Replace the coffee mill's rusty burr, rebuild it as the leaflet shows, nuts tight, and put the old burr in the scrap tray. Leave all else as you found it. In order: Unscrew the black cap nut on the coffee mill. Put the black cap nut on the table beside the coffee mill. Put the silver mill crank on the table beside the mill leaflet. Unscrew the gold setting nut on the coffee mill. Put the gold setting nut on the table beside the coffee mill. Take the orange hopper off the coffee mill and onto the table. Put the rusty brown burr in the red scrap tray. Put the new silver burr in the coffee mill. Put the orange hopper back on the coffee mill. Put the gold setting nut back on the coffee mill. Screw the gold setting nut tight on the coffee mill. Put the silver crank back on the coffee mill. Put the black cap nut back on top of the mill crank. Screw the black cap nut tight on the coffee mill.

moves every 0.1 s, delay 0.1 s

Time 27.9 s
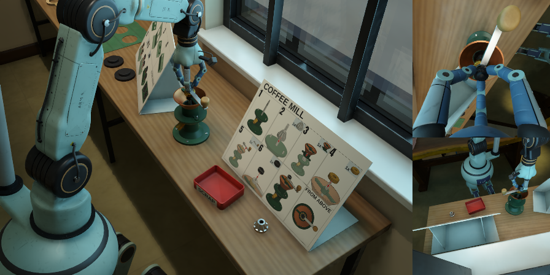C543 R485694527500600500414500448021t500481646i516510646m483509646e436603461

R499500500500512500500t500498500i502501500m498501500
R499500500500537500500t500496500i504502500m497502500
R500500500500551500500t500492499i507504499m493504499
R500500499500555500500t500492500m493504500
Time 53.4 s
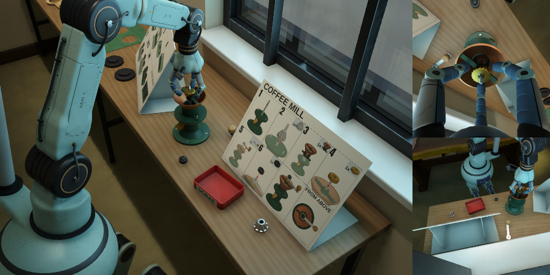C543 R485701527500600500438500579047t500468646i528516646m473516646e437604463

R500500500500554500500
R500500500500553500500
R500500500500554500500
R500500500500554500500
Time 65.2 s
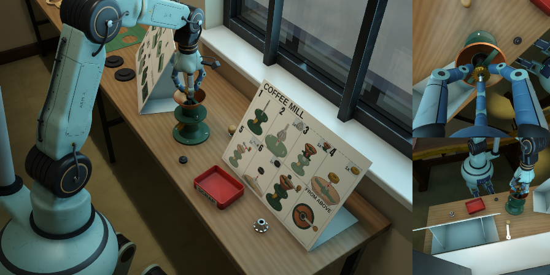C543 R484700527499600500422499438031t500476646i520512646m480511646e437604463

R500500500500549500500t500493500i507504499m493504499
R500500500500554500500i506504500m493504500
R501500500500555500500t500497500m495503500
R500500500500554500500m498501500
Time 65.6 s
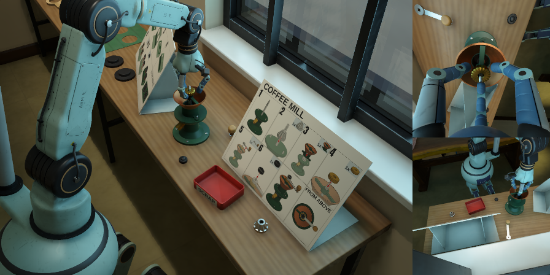C543 R485700527500600500400500499045t500469646i526515646m474515646e437604463

R500500500500554500500
R500500500500553500500
R500500500500553500500
R500500500500554500500
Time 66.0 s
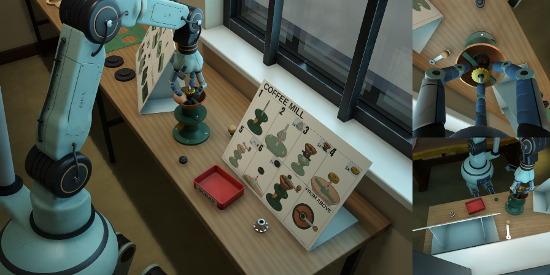C543 R485700527500600500431500572048t500468646i528516646m472516646e437604463

R500500500500554501500
R500500500500554501500
R500500500500554500500
R500500500500553500500
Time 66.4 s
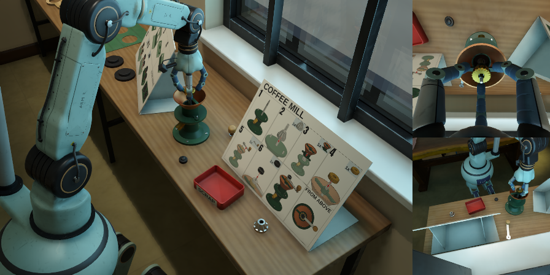C543 R485700527499600500506500600048t500468646i528516646m472516646e437604463

R500500500500554500500
R500500500500555500500
R500500500500554500500
R500500500500553500500
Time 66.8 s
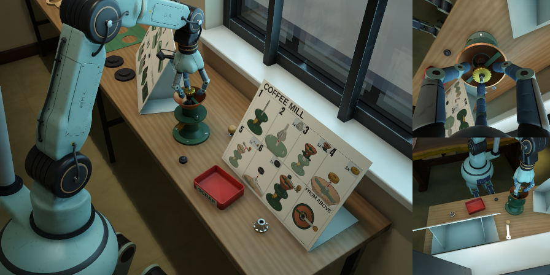C543 R485700527499600500583501556048t500468646i528516646m472516646e437604463

R500500500500554500500
R500500500500553500500
R500500500500553500500
R500500500500554500500
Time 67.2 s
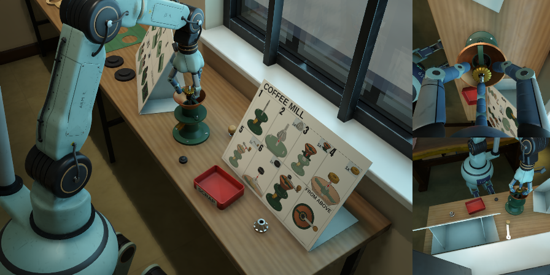C543 R485700527499600500599501488048t500468646i528516646m472516646e437604463

R500500500500554500500
R500500500499553500500
R500500500499548500500
R500500500500539500500
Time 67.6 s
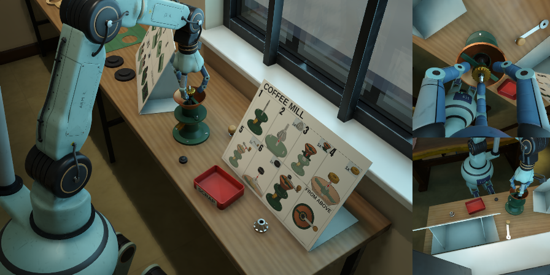C543 R485700527499600500559500419048t500468646i528516646m472516646e437604463

R500500500500525500500t500504500i497498500m504498500
R500500500500513499500
Rt500504500i497498500
R500500500500499500500t500504500i497498500m504498500
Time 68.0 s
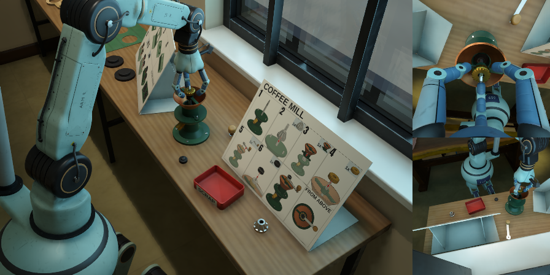C543 R485700527500600500522500402042t500471646i526515646m475515646e437604463

Rt500504500i497498500
R500500500t500504500i497498500m504498500
R500500500500499500500t500499500i497498500m504498500
Ri497498500m504498500
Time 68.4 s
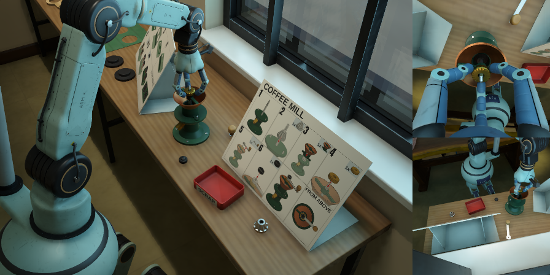C543 R485700527500600500522500403035t500475646i522513646m478513646e437604463

Rt500502500i499499500m501499500
R500500500500486500500t500509497i491495496m509495495
R500500500500465500500t500515494i484491491m517491491
R500500500500452500500t500517493i480488489m520489489
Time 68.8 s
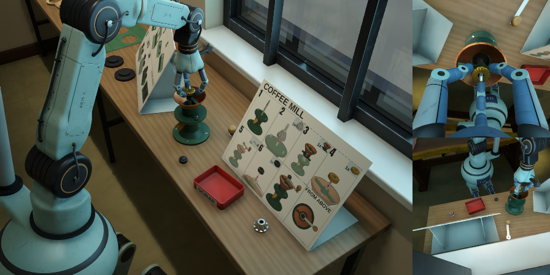C543 R485700527500600500531500405032t500475646i521512646m479511646e437604463

R500499500500448500500t500515494i482488490m520490490
R500499500500447500500
R500499500500448501500m520491490
R500499500500447501500
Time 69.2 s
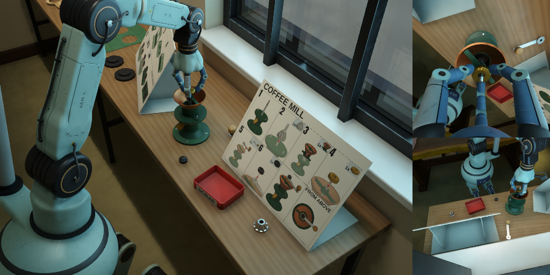C543 R485700527500600500588500452030t500477646i519513645m480511646e437604463

R500499500500448500500
R499499500500447500500
R499499500500447500500
R500499500500448500500i483486490
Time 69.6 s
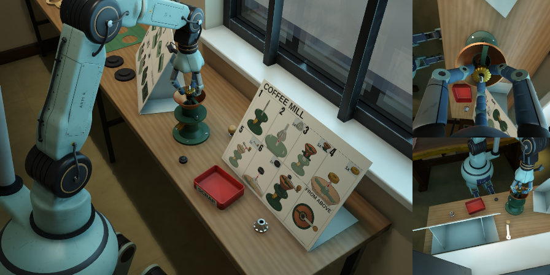C543 R485700527500600499596501529030t500477646i520513646m480511646e437604463

R500499500500447500500
R499499500500447501500
R499499500500447501500
R500499500500448500500
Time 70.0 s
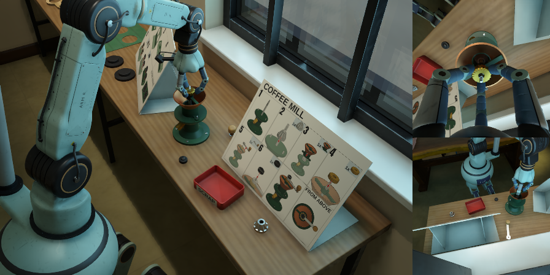C543 R485700527500600499545501589030t500477646i520512646m480511646e437604463

R499499499500448500500
R499499499500447500500m520492490
R500499499500447500500
R500500500500447500500
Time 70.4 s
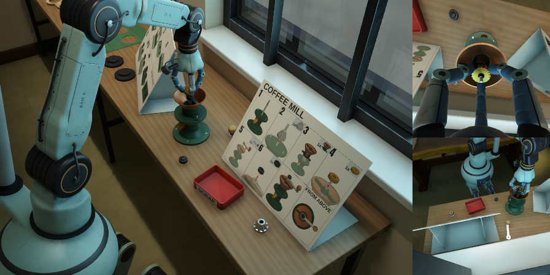C543 R485700527500600500469500595030t500477646i520512645m481512646e437604463

R499500500500448500500
R499500500500447500500
R500500499500449500500t500515493i482489490
R500500499500447500500
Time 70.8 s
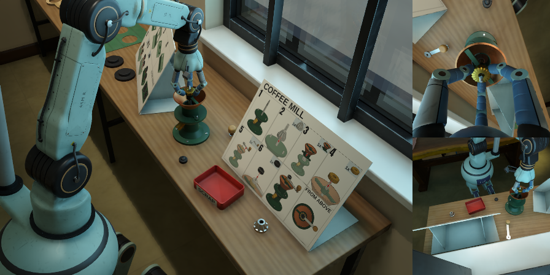C543 R485700527500600500410500544030t500477646i520511646m481512646e437604463

R500499499500447500500
R500499500500448500500
R500499500500448500500
R500497499500461500500
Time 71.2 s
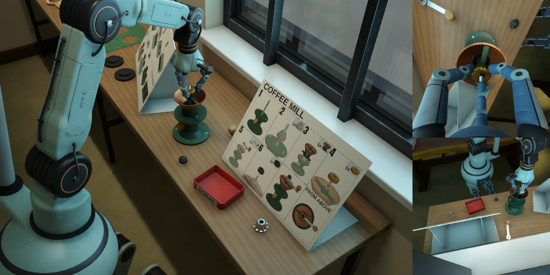C543 R485700527500600500406500467030t500477646i520512646m481512646e437604463

R500492499500482500500
R500485500
R500480500t500512495i484491493m516492493
R500480500t500510496i487493494m513493494
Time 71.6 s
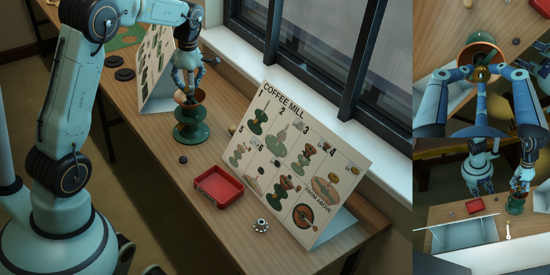C543 R485696527500600500423500436030t500477646i520512646m481512646e436604462

R500482500
R500487500t500511495i485491493m515492493
Rt500513494i483489491m517491491
Rt500515493i481488490m519490490
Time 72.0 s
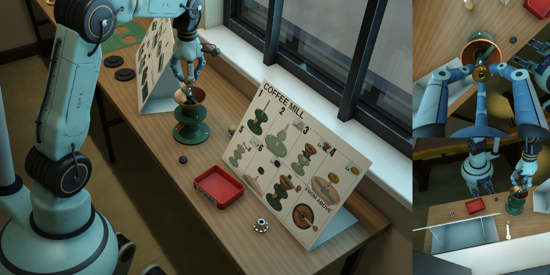C543 R485689527500600500423500436030t500477646i520512646m481512646e435602460

hold
Ri481489490
R497495501500506500500t500514494
R491488503500516500500
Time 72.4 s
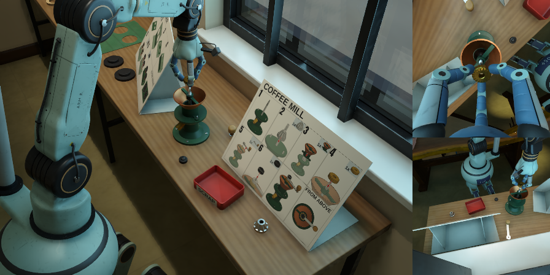C543 R485689527500600500423500436030t500478645i520512646m481512646e435602460

R479489506500528500500
R466498510500539500500
R458512513500545500500
R457526513500547500500
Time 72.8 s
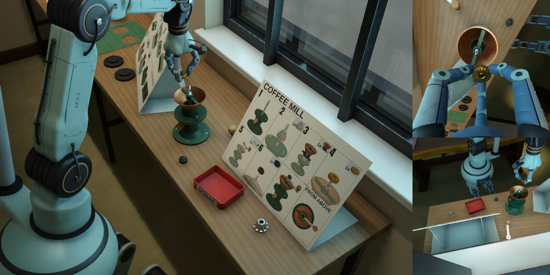C543 R476686529500600500404500471030t500478646i520512646m481512646e431601459

R464537511500546501500
R469545509500547501500
R476549507500547500500
R482550505501546500500
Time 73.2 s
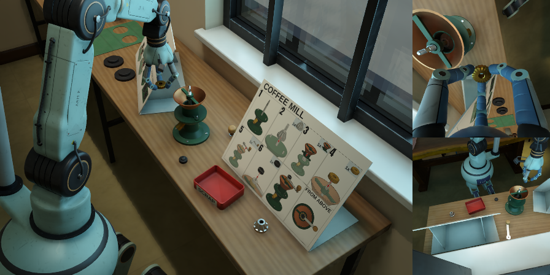C543 R459701534500600499408500540030t500478646i520512646m481512646e429602462

R487553504501547500500
R491554502501547500500
R494550501501541500500
R497542500500531500500
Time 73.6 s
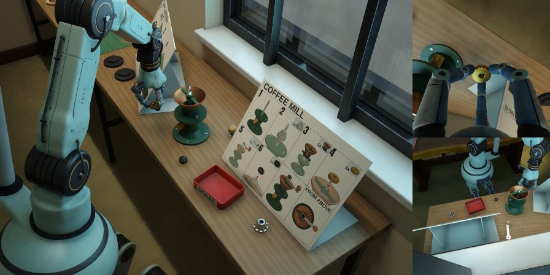C543 R453724536500600499456501590030t500478646i520512646m481512646e432607472

R499535500500520501500
R500526500
R500518500501501500500
R500513500
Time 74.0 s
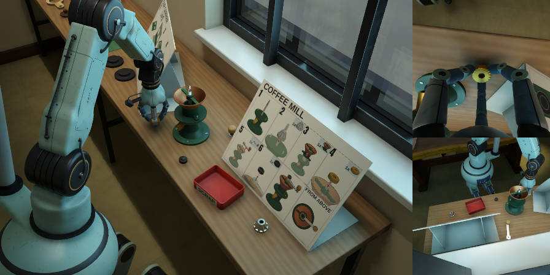C543 R452740536499600499486501599030t500478646i520512646m481512646e435614481

R500508499
hold
Ri481490491m518491492
hold
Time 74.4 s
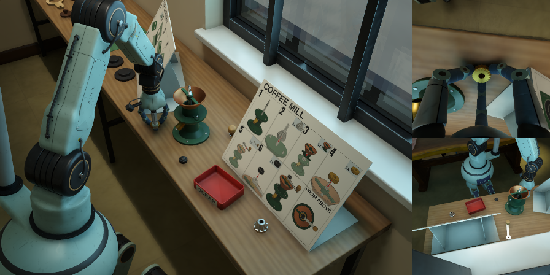C543 R452743536500600500486500599029t500478646i520512646m481512646e436615482

Rm518492492
Rt500507497i491495496m509496496
Rt500499500i500499500m500499500
Rt500498500i502501500m498501500
Rt500496500i504502500m496502500
Rt500491500i508505500m491505500
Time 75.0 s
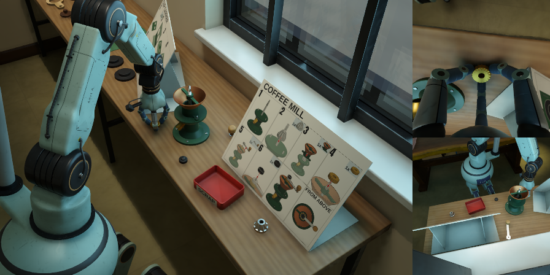C543 R452743536500600500486500599033t500476646i522513646m480513646e436615482

Rt500488501i510505501m489506501
Rt500488501i510505501m489506501
Rt500491501i509504501m491504501
R500496500t500494501m493503501
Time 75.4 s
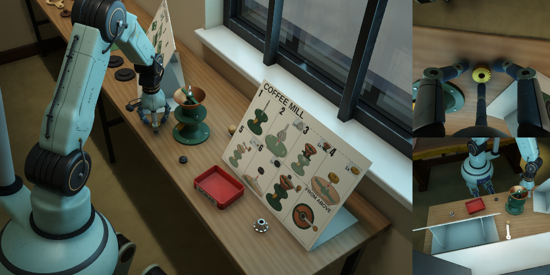C543 R452743536500600500486500599053t500465646i530517646m471517646e436615482

R500487500t500498501i501501501m498500501
R501473500t500498501i501501501m499501501
R502461500500501500500t500485502i512507502m488507502
R504452499t500472501i525515501m475515501
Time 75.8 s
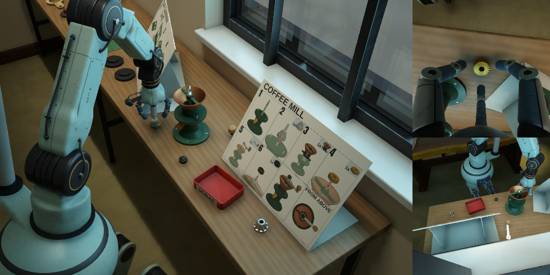C543 R453735536500600500486500599063t500460647i534520647m466519647e435612479

R506448498499502500500t500471499i526515499m474515499
R510447497499503500500t500482498
R515447496
R522449494500502500500
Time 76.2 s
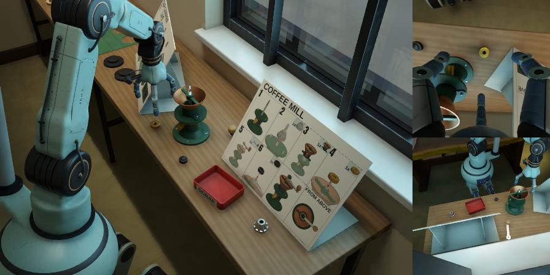C543 R456713535500600500489500599124t500429647i560535647m440535647e431604468

R529454492500502500500
R537463490499503500500
R543472488499503500500
R544487487
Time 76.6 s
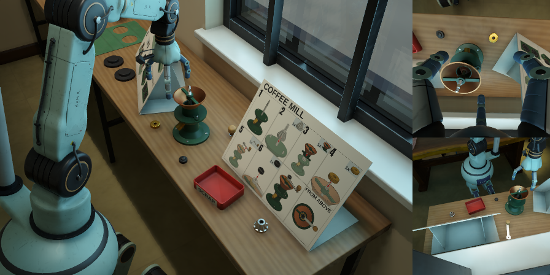C543 R470694531500600500493500600127t500428647i562536647m438536647e430601460

R541502488500501500500
R529517492
R512527497
R502530499499500499500
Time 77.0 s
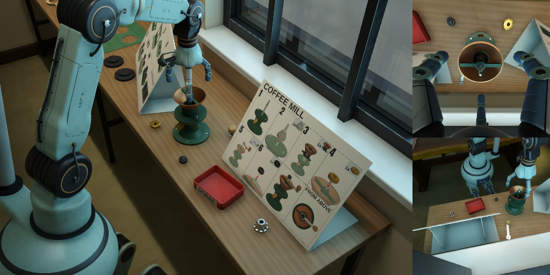C543 R485696527499600500495500600127t500428647i562536647m438536647e436603461

R499526500
R499521500
R500515500
R500510500
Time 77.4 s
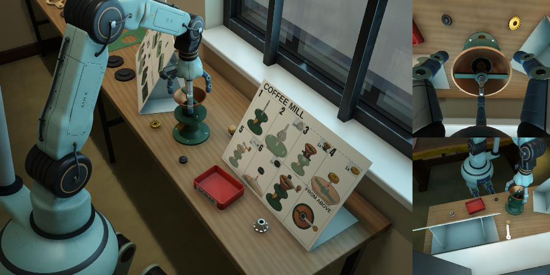C543 R485707527500600499494501600127t500428647i562536647m438536647e438606465

hold
hold
Rt500506500i496497500m504497500
hold
Ri496498500m504498500
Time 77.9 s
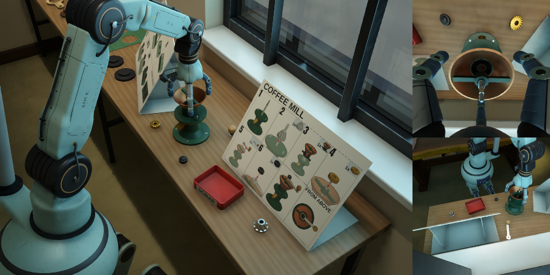C543 R485709527500600500494500600125t500429647i561535647m439535647e439606465

Rt500502500i495498500m505498500
Ri495498500m505498500
Rt500502500i495497500m505497500
Rt500503500i495497500m505497500
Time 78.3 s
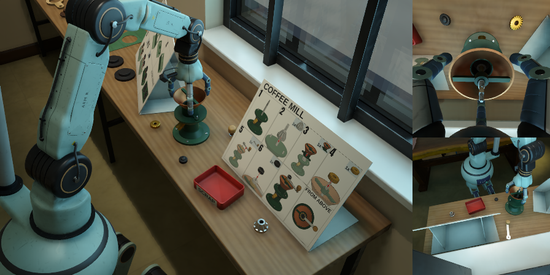C543 R485709527500600500494500600113t500434647i555532646m445532646e439606465

Rt500503500i495497500m505497500
Rt500504500i495497500m505497500
Rt500504500i495497500m505497500
Rt500504500i495497500m505497500
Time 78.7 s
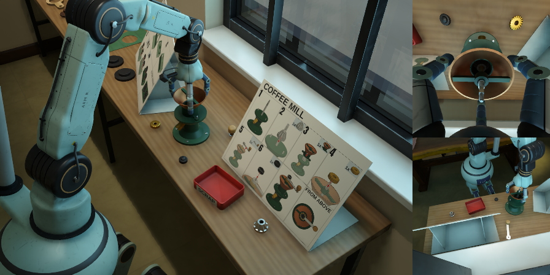C543 R485709527500600500495500600100t500439647i549528646m452528646e439606465

Rt500504500i495497500m505497500
Rt500504500i496497500m500500501
Rt500502500i497498500m503498500
Rt500505500i493496500m508495500
Rt500507500i492495500m511494499
Rm509495499
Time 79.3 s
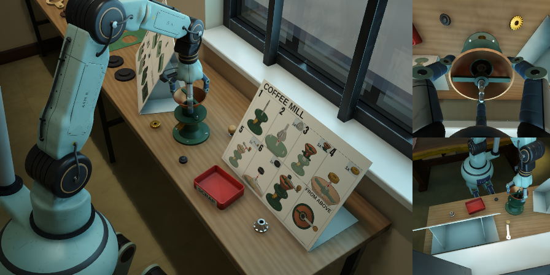C543 R485709527500600499494501600090t500442646i544525646m456526646e439606466

hold
Rm507495500
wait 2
R500493500
R500485500
R500476500
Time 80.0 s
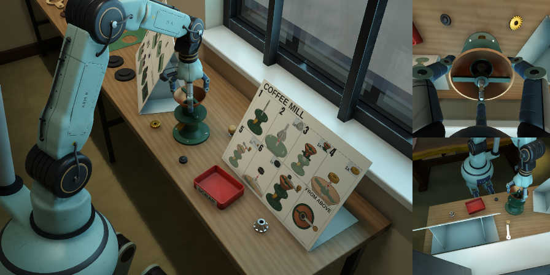C543 R485707527500600499494501600090t500442646i544525647m456526646e439606465

R500468500
R499462499
R499460499
R500460500
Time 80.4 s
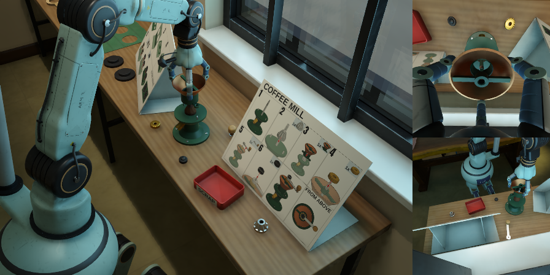C543 R485693526500600500495500600090t500442646i544525647m456526646e436603462

R500465500
R500473500m507494499
R500480500
R500489500
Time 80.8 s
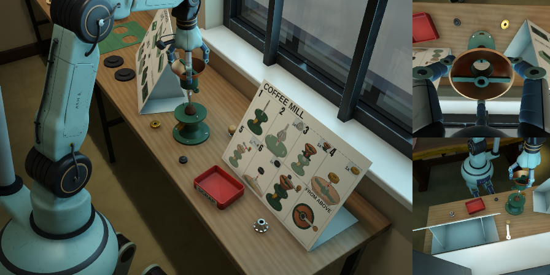C543 R485680526500600500495500600090t500442646i544525647m456525646e433602459

hold
hold
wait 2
R506495506
R513492514
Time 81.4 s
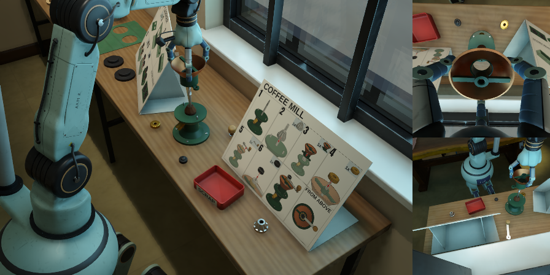C543 R485678527500600499494500600090t500442646i543525647m456525646e434602459

R522497523500499500500
R529505531500498500500
R532517534500498500500
R531527533501498499500
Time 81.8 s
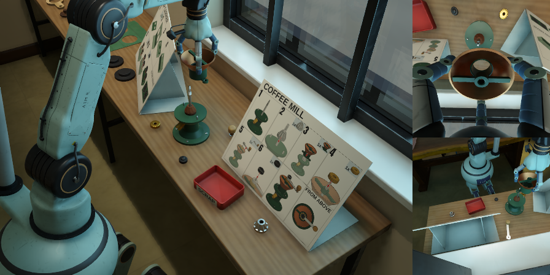C543 R493677536499600499493501600090t500442646i543525647m456525646e441608468

R527536528501498499500
R522542523501498499500
R517548518501498499500
R513551514
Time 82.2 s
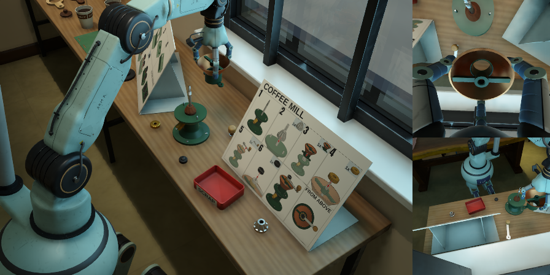C543 R505693549499600499490501599090t500442646i543525647m456525646e452623481

R510552510501498499500
R507552506i494495499m506494500
R503546503501499500500
R501539501500499500500
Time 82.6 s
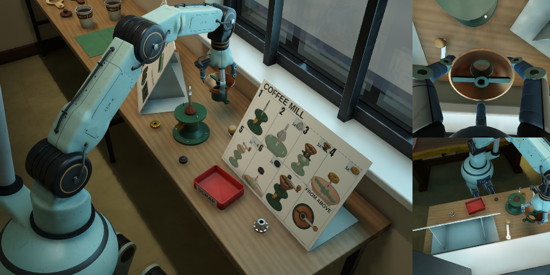C543 R510716554500600500487500599090t500442646i543525646m456525646e457633488

R500528500
R500522500
R500515500
R500510499
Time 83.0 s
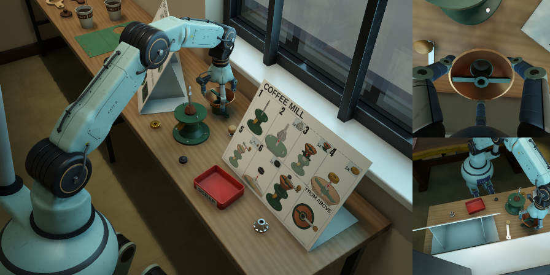C543 R510730554500600500486500599090t500442646i543525646m455525646e460639490

R500504500
hold
hold
hold
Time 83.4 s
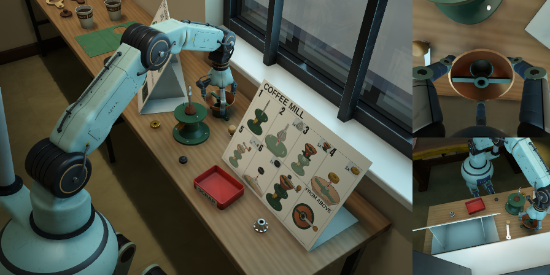C543 R510733554500600499486501599089t500443646i543524646m455525646e460640491

R499502499501500500500t500503500i497498500m504497500
Rt500499500i500500501m501500500
Rt500498500i502501500m498501500
R500502500t500496500i504502500m497502500
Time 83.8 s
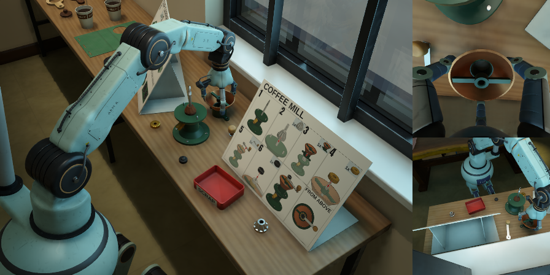C543 R510733554500600500486500599091t500442646i544525646m454526646e460639491

R500501500t500490500i512507500m490506500
Rt500481500i519511500m481511500
Rt500489500i515509500m486509500
Rt500497500i508505500m493504500
